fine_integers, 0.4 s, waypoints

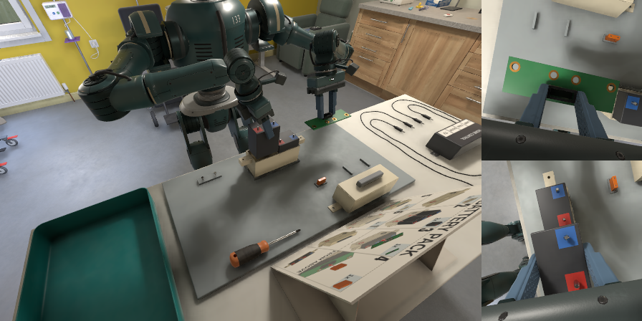R 417 -3 181, 2 35 -94, 100 -1 1, 56. L 424 234 164, 33 1 -94, -2 -100 -1, 37. Base. Camera 865 -293 571, -65 30 -70, 45 89 -3
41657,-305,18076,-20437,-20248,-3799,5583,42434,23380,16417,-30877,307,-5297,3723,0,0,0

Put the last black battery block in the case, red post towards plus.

41520,-414,16911,-20309,-20285,-3819,4588,42385,23407,16481,-30872,303,-5314,0,-9,-8,1
